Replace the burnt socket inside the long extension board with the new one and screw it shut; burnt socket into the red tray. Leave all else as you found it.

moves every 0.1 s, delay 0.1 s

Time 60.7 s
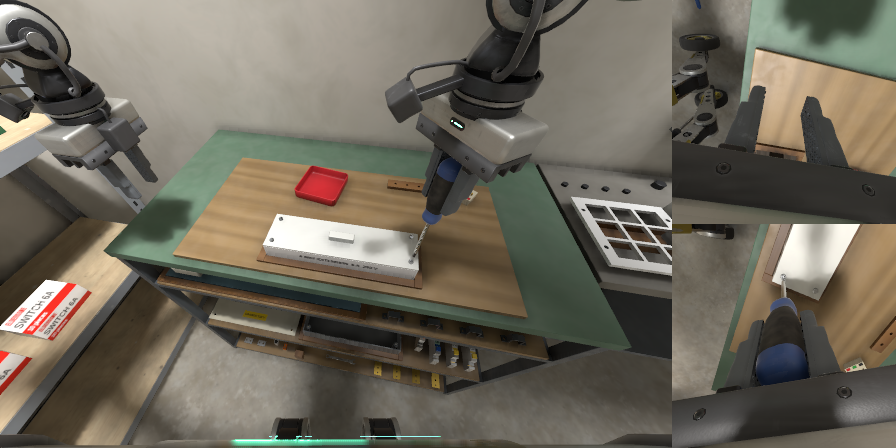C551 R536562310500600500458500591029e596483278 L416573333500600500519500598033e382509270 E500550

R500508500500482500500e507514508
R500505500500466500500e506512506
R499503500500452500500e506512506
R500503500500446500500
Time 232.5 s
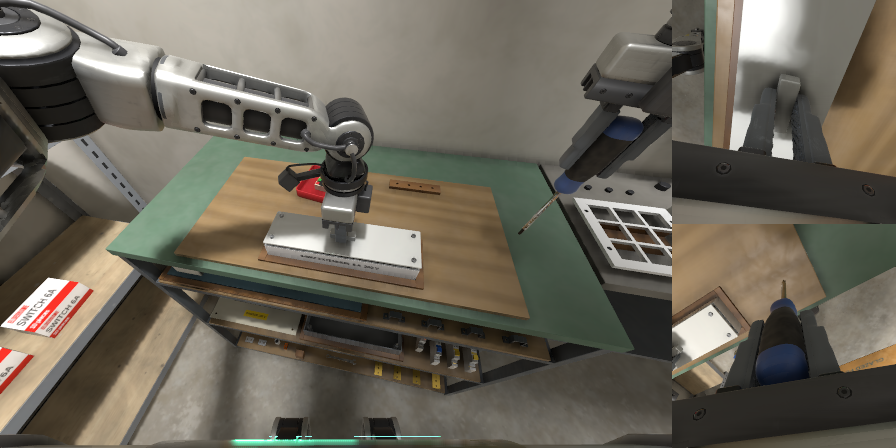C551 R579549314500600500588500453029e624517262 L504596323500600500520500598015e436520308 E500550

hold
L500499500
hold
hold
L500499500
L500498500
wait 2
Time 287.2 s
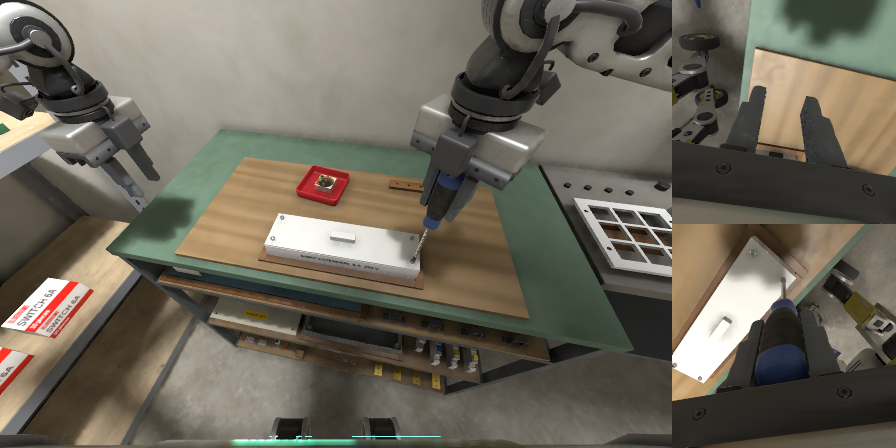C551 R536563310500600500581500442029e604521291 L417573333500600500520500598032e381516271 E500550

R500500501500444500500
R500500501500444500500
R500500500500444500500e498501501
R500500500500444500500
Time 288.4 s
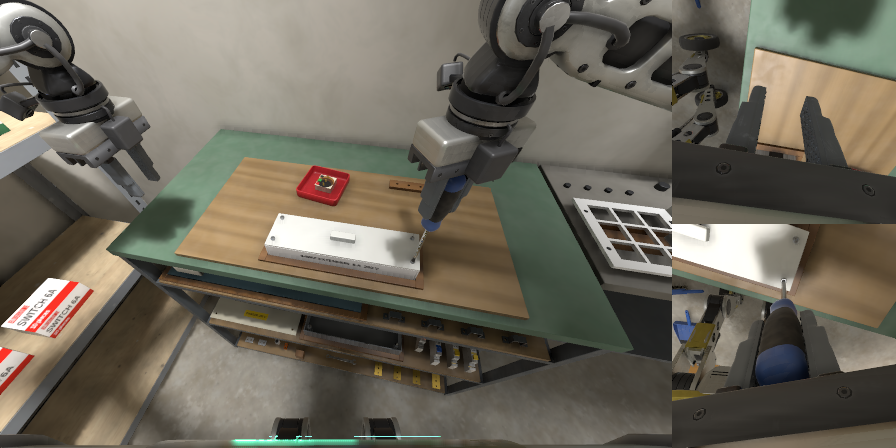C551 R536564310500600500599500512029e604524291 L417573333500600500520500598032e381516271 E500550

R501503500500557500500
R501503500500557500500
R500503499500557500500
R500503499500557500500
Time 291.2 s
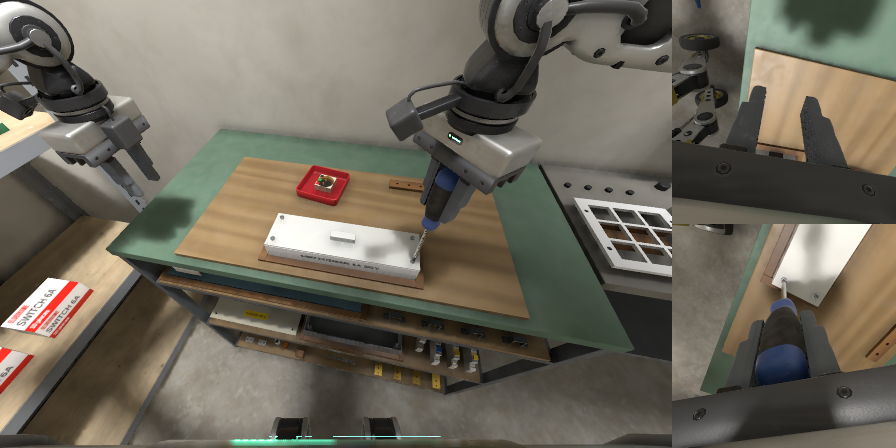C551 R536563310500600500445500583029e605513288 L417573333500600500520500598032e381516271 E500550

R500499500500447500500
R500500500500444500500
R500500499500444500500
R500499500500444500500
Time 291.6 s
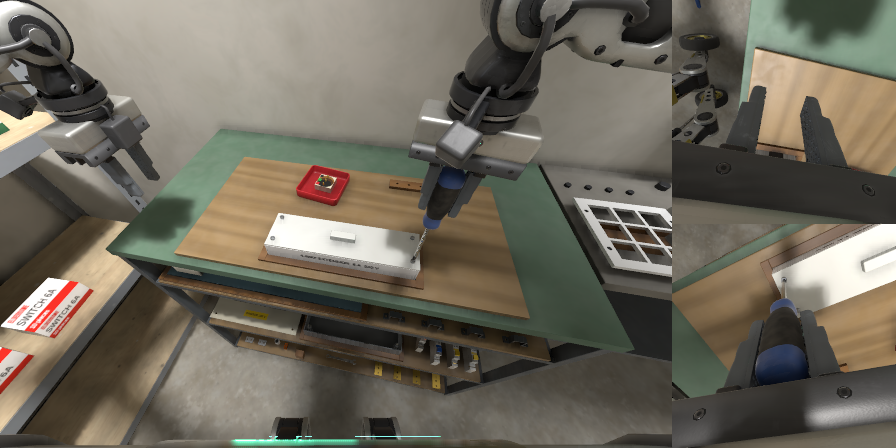C551 R536562310500600500402500518029e605515289 L417573333500600500520500598032e381516271 E500550

R500500500500444500500
R500500500500445500500e500504501
R500500499500445500500
R500500499500444500500
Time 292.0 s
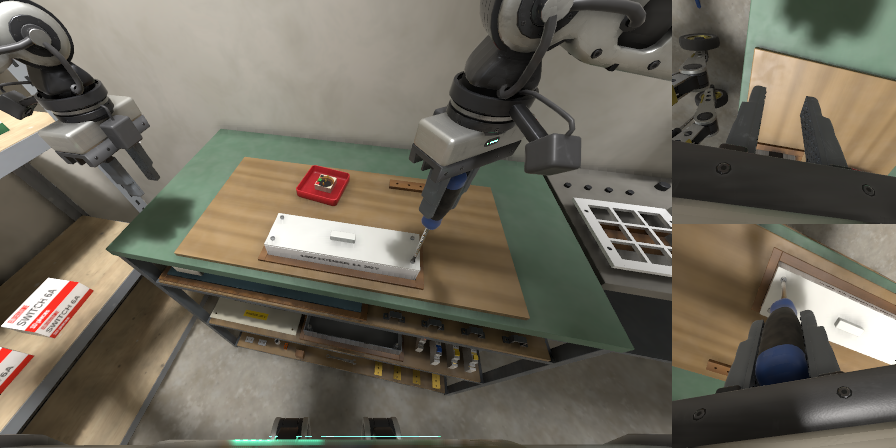C551 R536563309500600500420500440029e605518290 L417573333500600500520500598032e381516271 E500550

R501500500500444500500
R501500501500444500500e501503500
R500500500500444500500
R500499500500444500500
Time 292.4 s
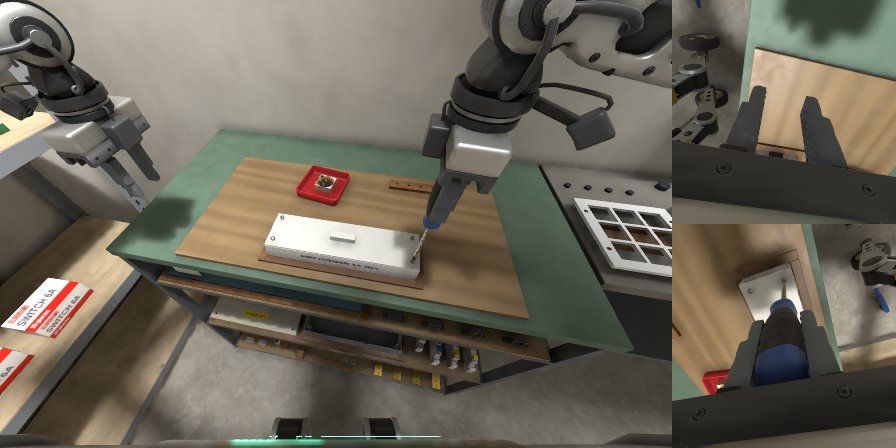C551 R536563310500600500491500400029e605520290 L417573333500600500520500598032e381516271 E500550

R500500500500444500500
R500500500500444500500
R500500500500444500500
R500500500500445500500e498502501
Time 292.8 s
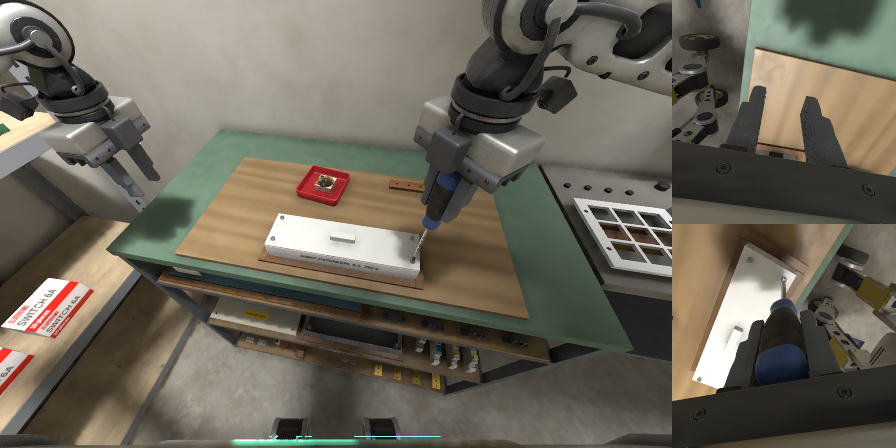C551 R536563309500600500568501427029e604523291 L417573333500600500520500598032e381516271 E500550

R500500501500445500500
R500499501500444500500
R500500500500444500500
R500500500500444499500e500496500
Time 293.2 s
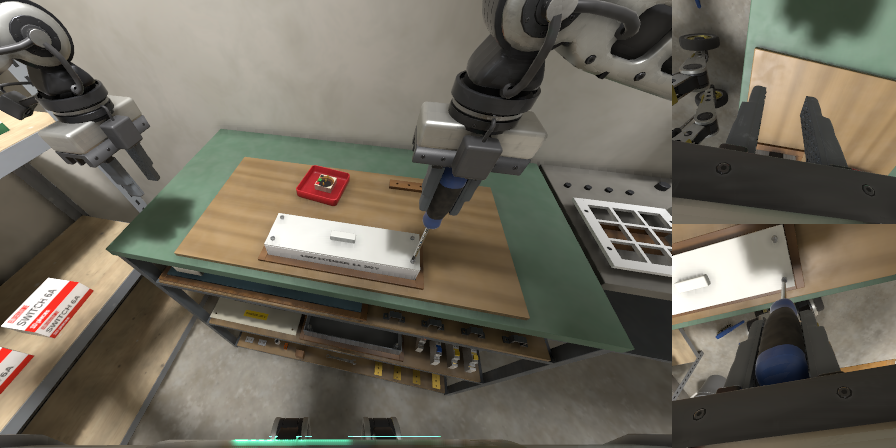C551 R536562310499600500600501500029e604525291 L417573333500600500520500598032e381516271 E500550

R500500500500444499500e500490499
R500500500500447500500
R500503500500459500500
R500506500500477500500
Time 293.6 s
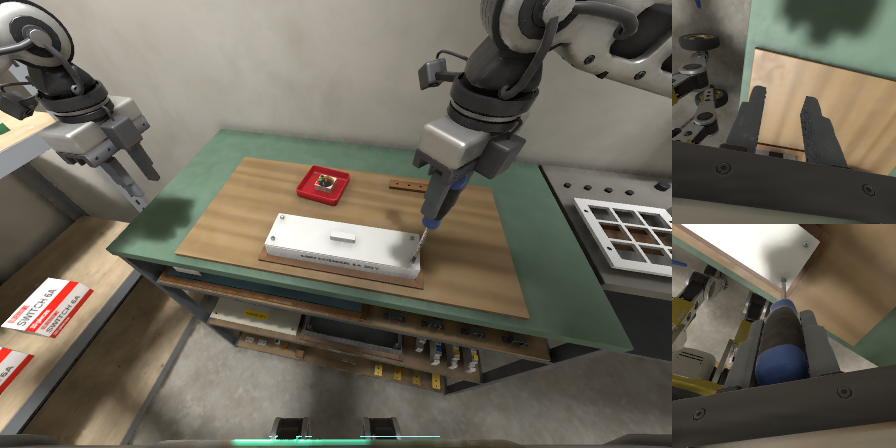C551 R536563310500600500574500568029e604524291 L417573333500600500520500598032e381516271 E500550

R500505500500510500500
R500504500500540500500
R501504500500554500500
R501503500500557500500e501493498
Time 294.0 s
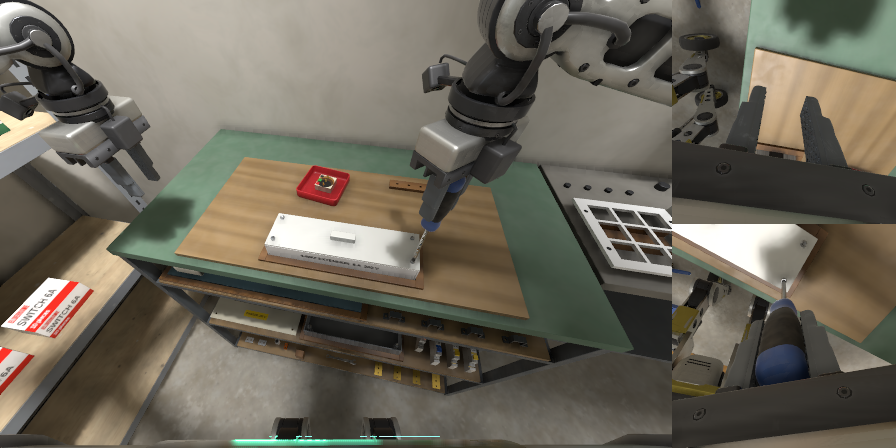C551 R536564310500600500595500532029e604524291 L417573333500600500520500598032e381516271 E500550

R501503500500557500500
R500503500500557500500
R500503500500557500500
R500503499500557500500
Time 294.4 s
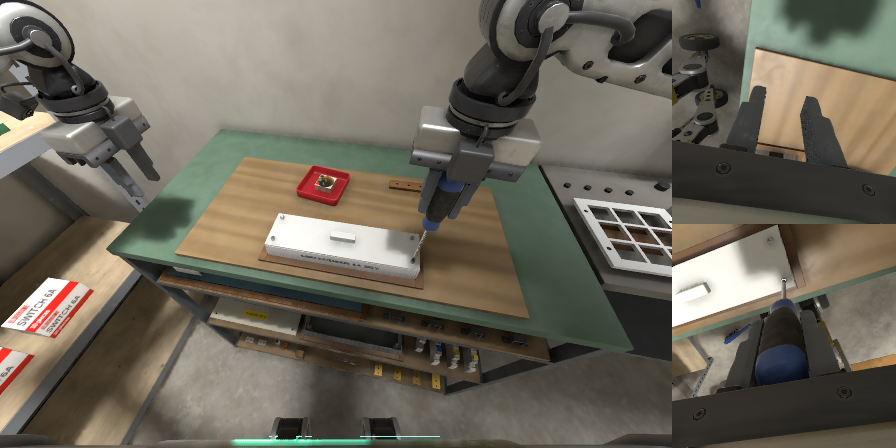C551 R536564310500600500588500452029e605521290 L417573333500600500520500598032e381516271 E500550

R500503499500557500500e502495498
R500503500500557500500
R500503500499557500500
R500503500499557500500
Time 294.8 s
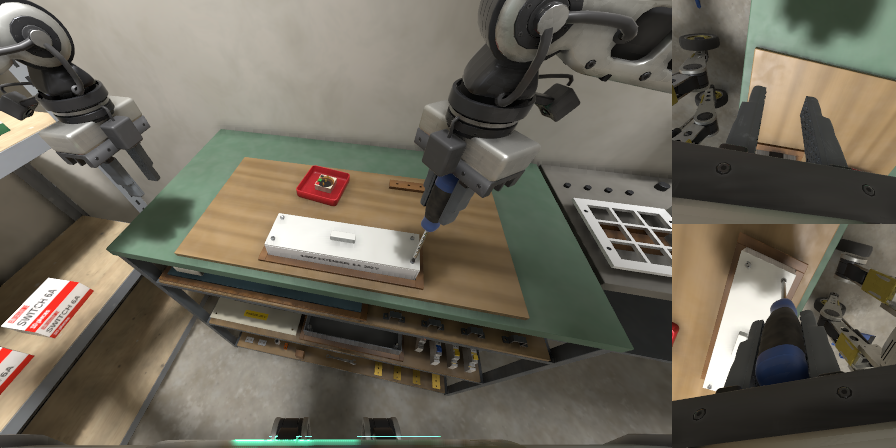C551 R536564310500600500523500403029e605519290 L417573333500600500520500598032e381516271 E500550

R500503500500556500500e501493498
R500503499500556500500
R500503500500557500500
R499503500500557500500
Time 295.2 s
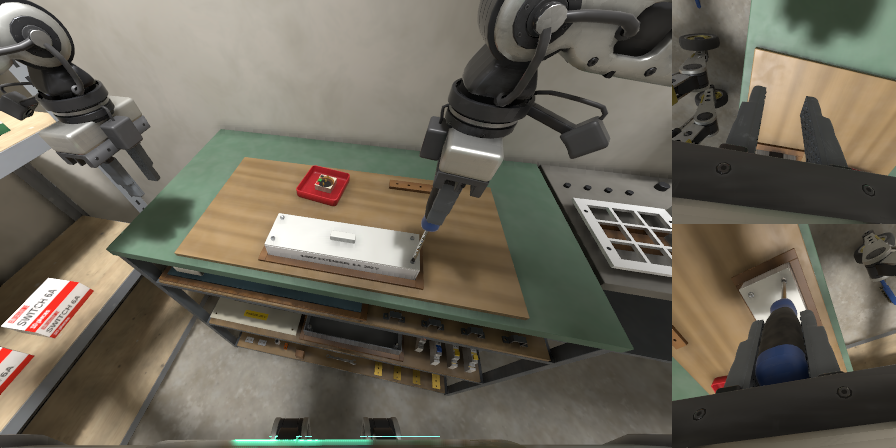C551 R536564310500600500444500417029e605517289 L417573333500600500520500598032e381516271 E500550

R500503500500557500500
R500503500500557500500e501494498
R500503501500557500500
R500503501500557500500
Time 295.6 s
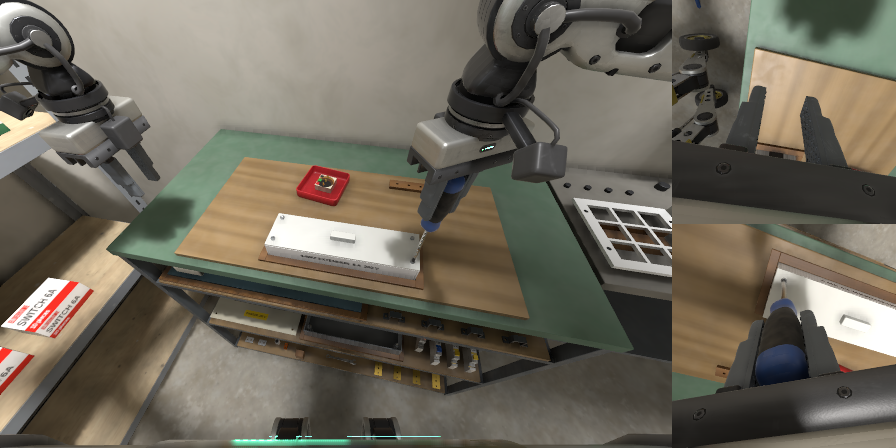C551 R536564310500600500401500485029e605514289 L417573333500600500520500598032e381516271 E500550

R500503500500557500500
R500503500500557500500
R500503500500557500500e500493498
R500503501500553500500
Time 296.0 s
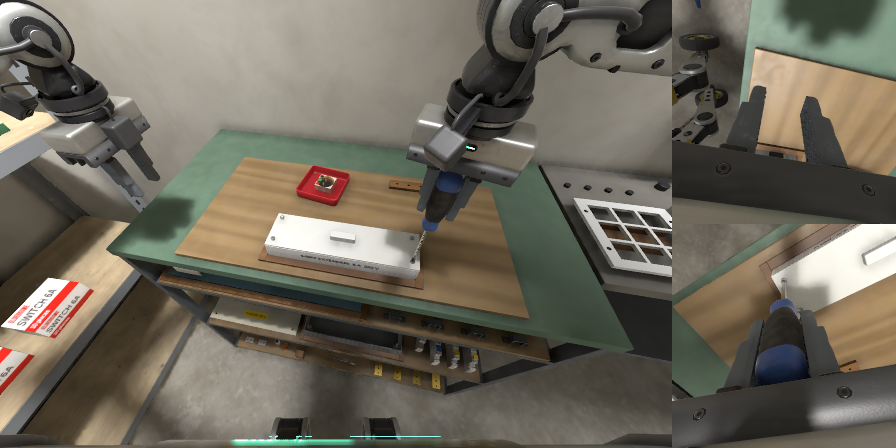C551 R536564310500600500422500563029e605512288 L417573333500600500520500598032e381516271 E500550

R500503500500534500500
hold
R500503500500503500500
hold
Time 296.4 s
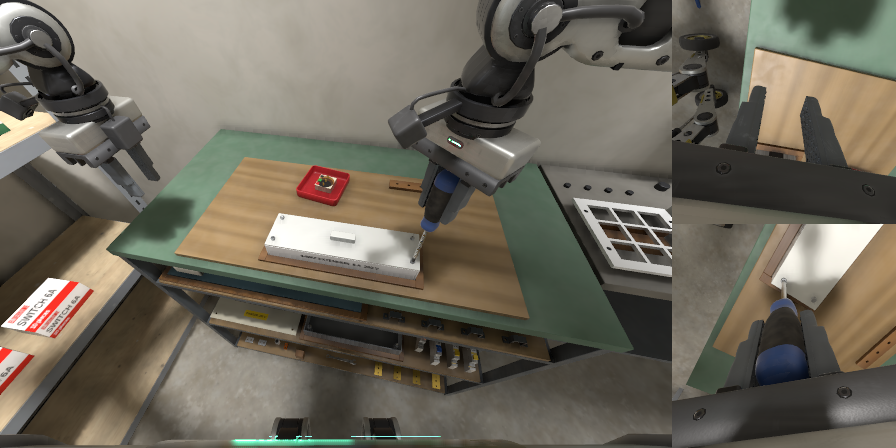C551 R536564310500600500444500583029e605511288 L417573333500600500520500598032e381516271 E500550

hold
R500499500500509500500
R500497500500512500500
R500496500500489500500
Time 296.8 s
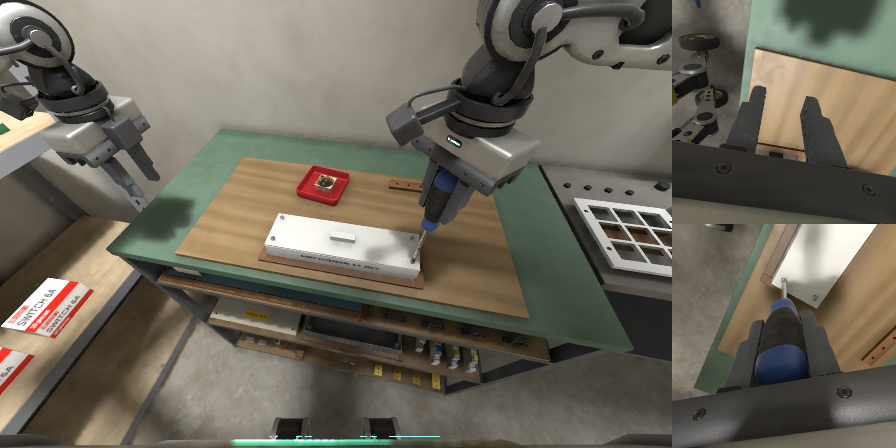C551 R536564310500600500452500588029e604510288 L417573333500600500520500598032e381516271 E500550

R500497500500460500500
R500499500500447500500e501505501
R500500500500445500500
R500499499500444500500
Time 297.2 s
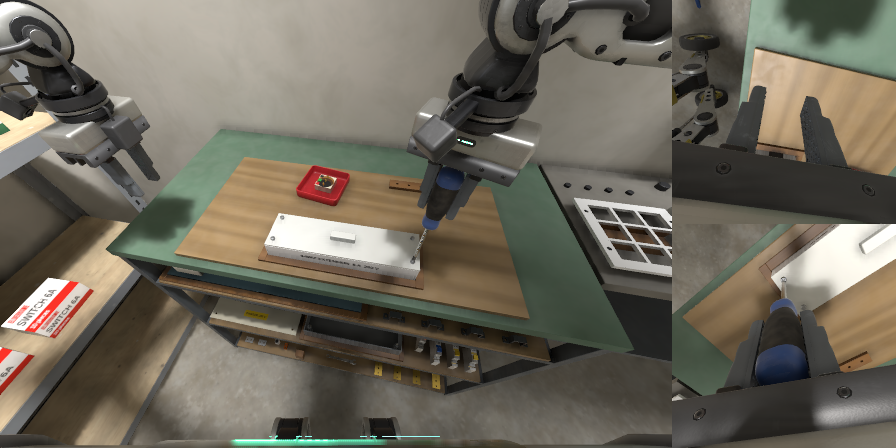C551 R536563310500600500407500538029e605512288 L417573333500600500520500598032e381516271 E500550

R500499499500444500500
R501500500500444500500e500505501
R500500500500444500500
R500500500500444500500
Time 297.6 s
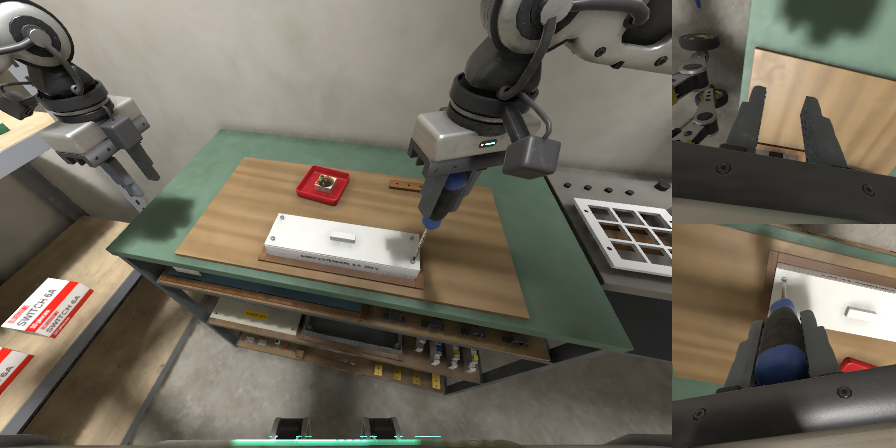C551 R536563310500600500410500457029e605515289 L417573333500600500520500598032e381516271 E500550

R500500500499444500500
R501500500499445500500e499503501
R500500500500445500500
R500500500500444500500
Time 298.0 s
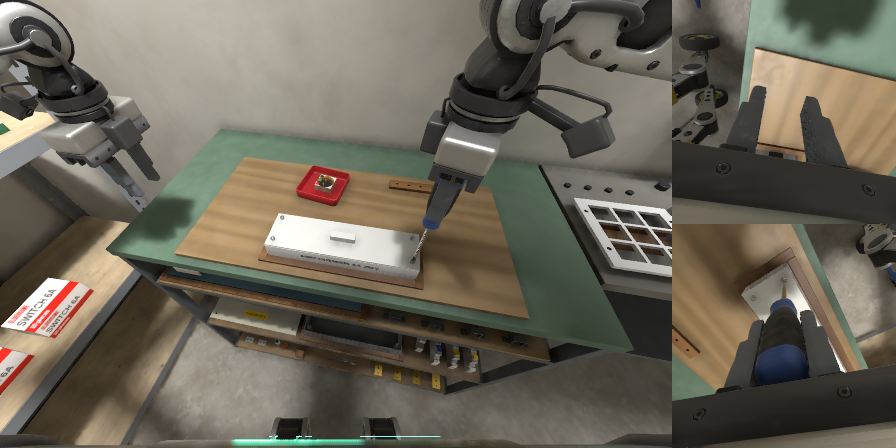C551 R536563309500600500470500404029e605517290 L417573333500600500520500598032e381516271 E500550

R500500500500444500500
R501500500500444501500
R501500500500444500500e501504500
R500500500500444500500
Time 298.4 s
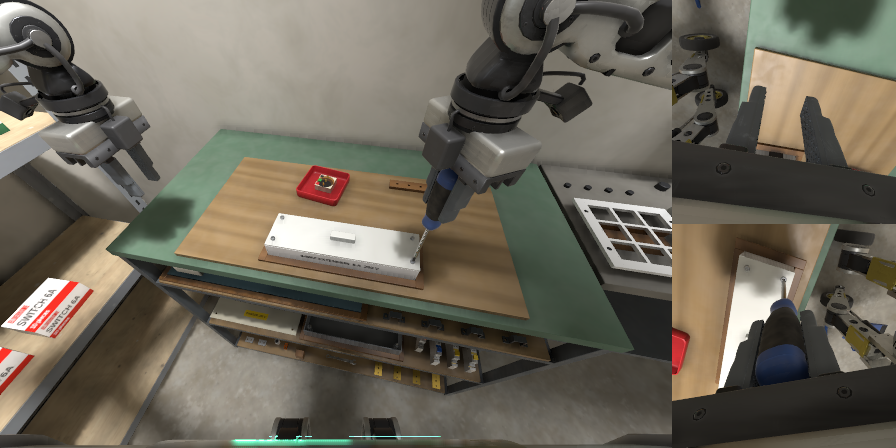C551 R536563310500600500551500414029e605520290 L417573333500600500520500598032e381516271 E500550

R499500500500444500500
R500500501500444500500
R501500501500444500500e498502501
R500500500500445500500
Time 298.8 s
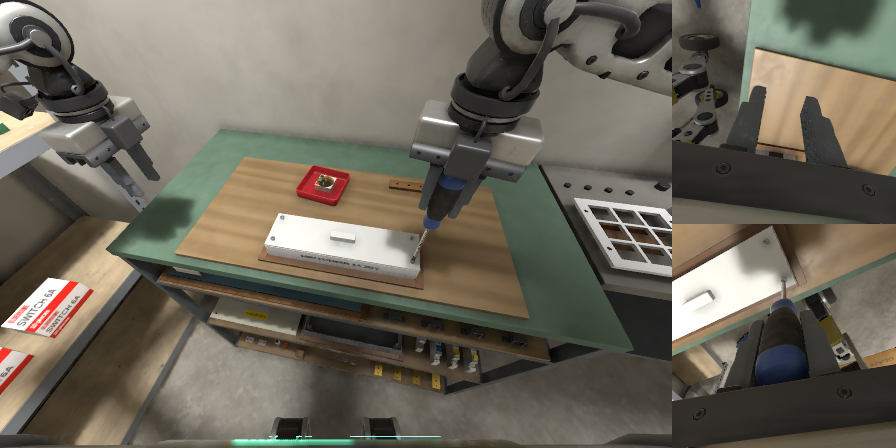C551 R536563310500600500598500480029e604522291 L417573333500600500520500598032e381516271 E500550

R500499500500445500500
R500500500500444500500
R500501500500446500500
R499503500500459500500
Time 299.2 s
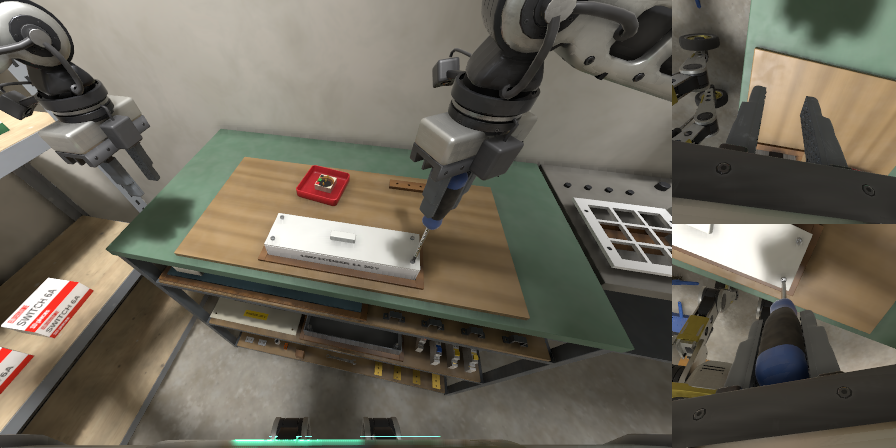C551 R536563310500600500582500557029e604525291 L417573333500600500520500598032e381516271 E500550

R499505500500478500500
R500504500500510500500e501498499
R500504500500539500500e502494498
R500504500500554500500
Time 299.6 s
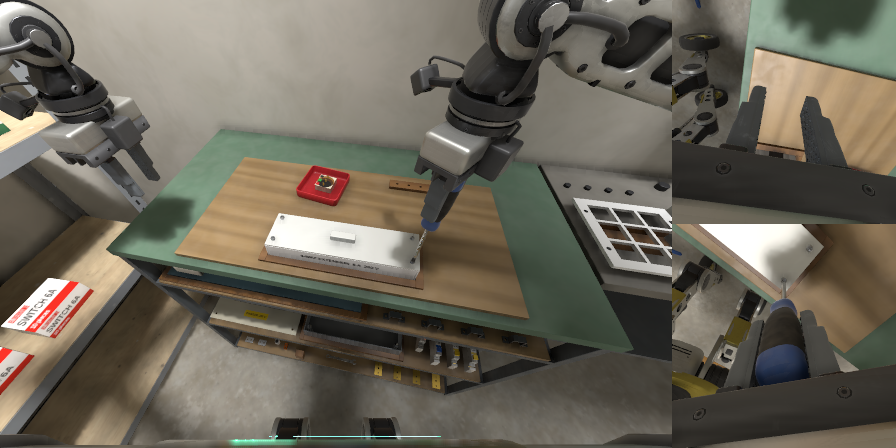C551 R536564310500600500586500551029e604525291 L417573334500600500520500598032e381516271 E500550

R501503500500557500500
R501503500500557500500
R501503500500557500500
R500503499500557500500
